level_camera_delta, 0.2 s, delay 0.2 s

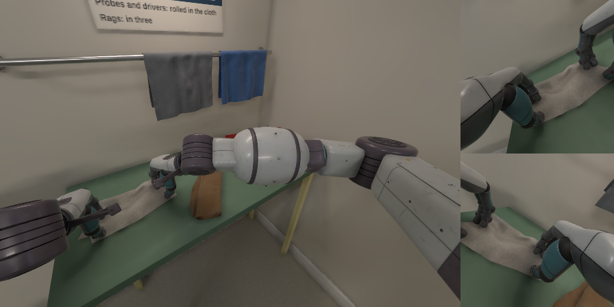R -224 410 416, -25 97 7, -70 -22 68, 29, tips 21 33 153, 30 83 154, 5 83 155. L -357 411 284, -9 97 22, 62 23 -75, 29, tips 21 -33 153, 30 -83 154, 6 -83 154. Base. Head -17 33. Camera 437, 0 54 84, 100 0 0

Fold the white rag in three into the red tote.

R505502495499500499501t500500501i500500501m500500500 L504502495499500499501t500500500i500500500m500500500 B500500500
